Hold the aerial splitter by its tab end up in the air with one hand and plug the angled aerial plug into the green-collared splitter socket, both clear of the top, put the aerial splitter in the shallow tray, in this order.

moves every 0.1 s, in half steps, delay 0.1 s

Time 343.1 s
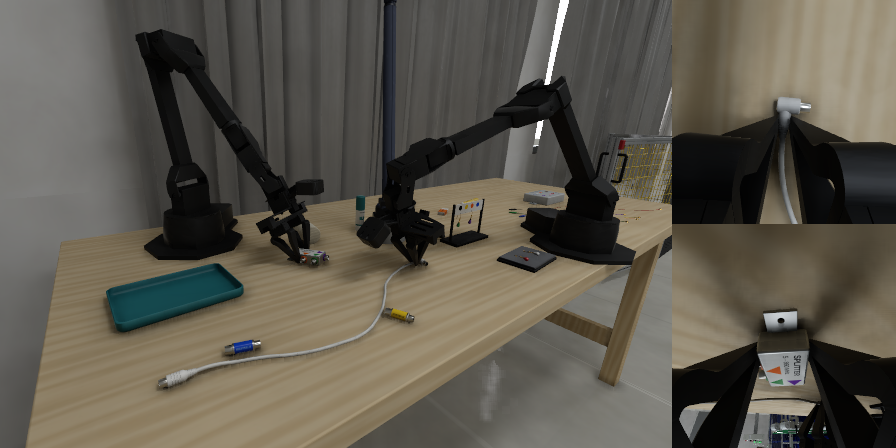C517 R484573417543588482535502594035 L544574415527595516555499417008

R510468499499498496500 L497424508498494510500
R513456502497498494500 L493396498493474515500
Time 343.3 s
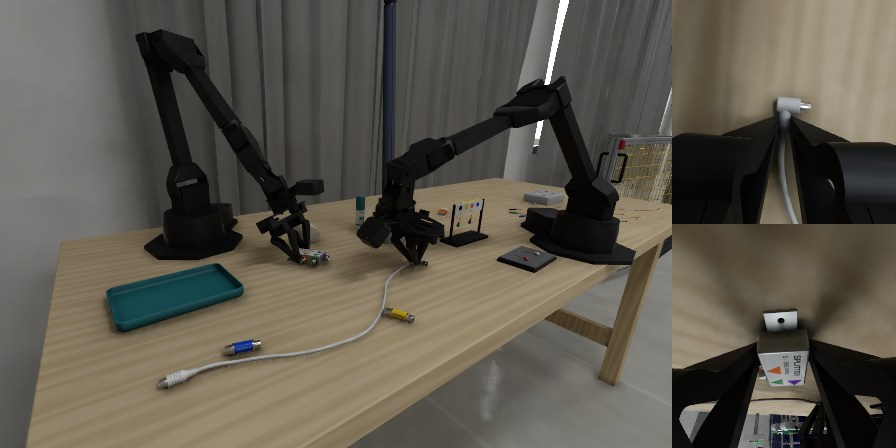C517 R484573417543589482535502594035 L543574416527595517555499417008

R518444502497498491500 L486376483487450524500
R520438503499498490500 L477380473484428529500
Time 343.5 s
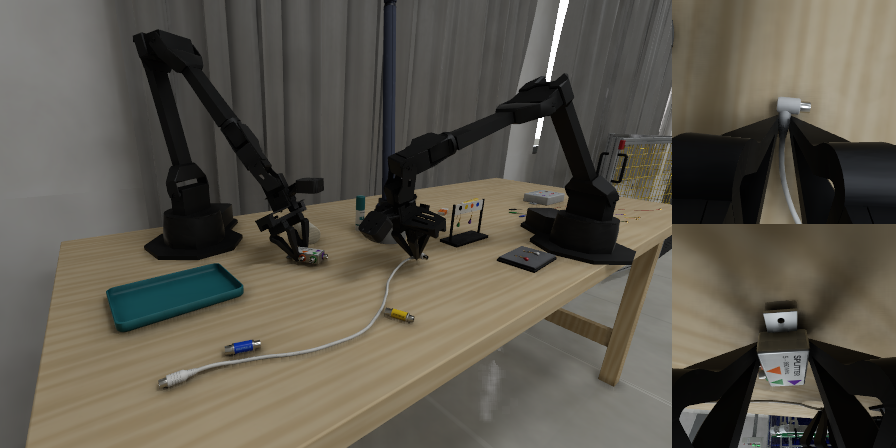C517 R483572418542589482534502594035 L544569416525595517560498420008

R520436503499496490500 L474396467484416532500
R521430508500494492500 L468410464487412532500
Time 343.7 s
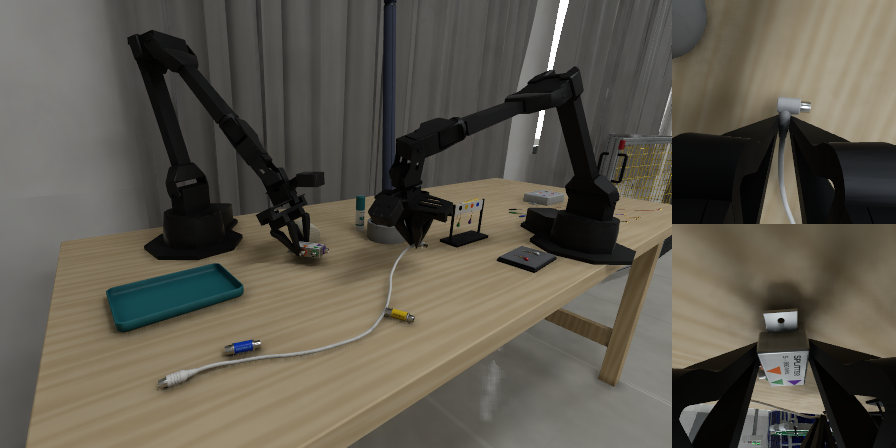C517 R484569418543589483534502594035 L542563414517597517575499434008

R525426509500492492500 L465418464489410532500
R528422512500488492500 L463424464495408532500
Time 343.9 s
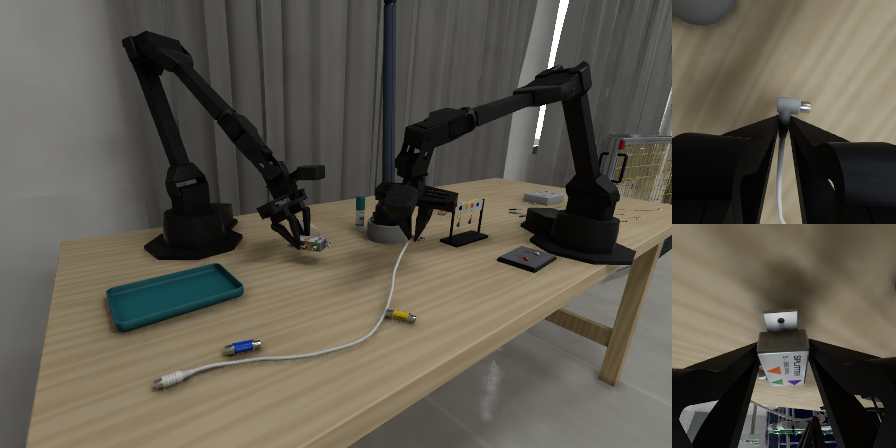C517 R484565419543589484532502595035 L540559412507598517589501454008

R532420513499484493500 L463428464498408532500
R536424515500480494500 L461430465504410533500
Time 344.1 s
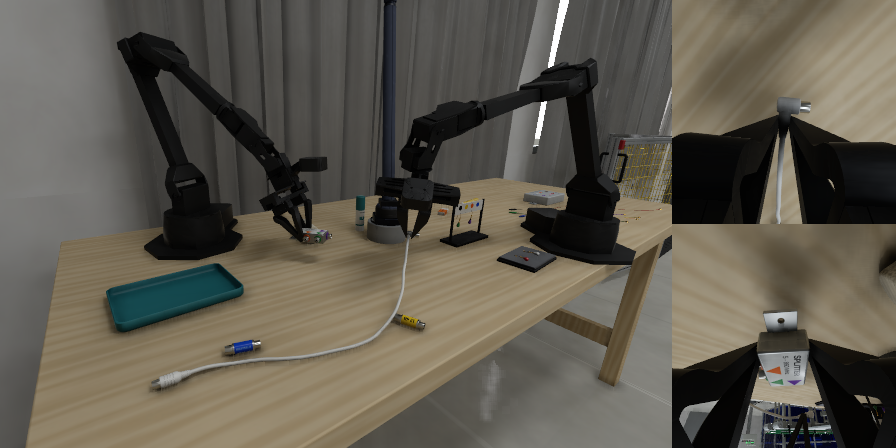C517 R486561420543589486529501596035 L538557410497599516597506477008

R542432515502476496500 L460430464506410533500
R546444514504476499500 L460432467512410533500
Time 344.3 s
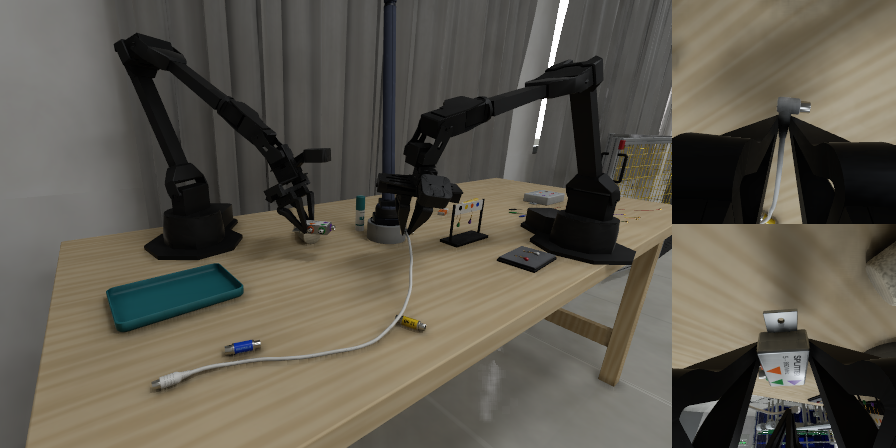C517 R487557421544589488524501597035 L535555407488598515599512501008

R549454508504476499500 L460434467516410534500
R549464503506478500500 L458436468519412534500
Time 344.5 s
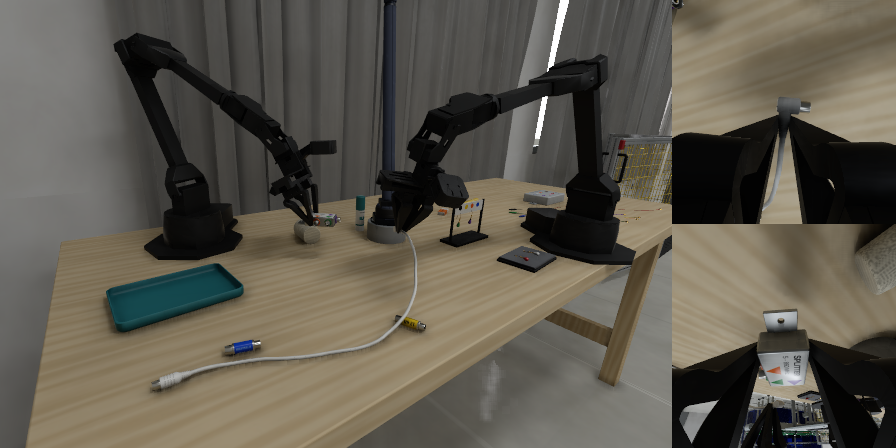C517 R490553422544589492517500599035 L532553405479597514595517526008

R551470498504478499500 L458436468523414536500
R550474491503482497500 L457436469528416535500
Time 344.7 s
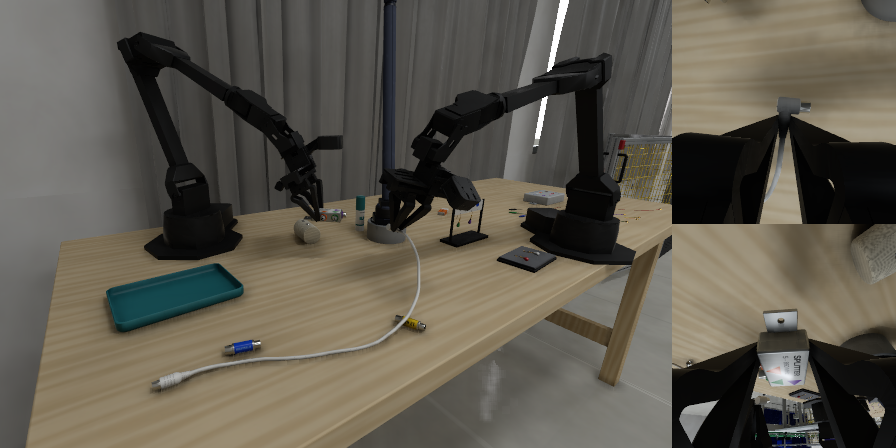C517 R494551423544590496510499599035 L529552403469594514585521549008

R548476487503484497500 L455436471532416536500
R544480483502488496500 L454438475536418535500
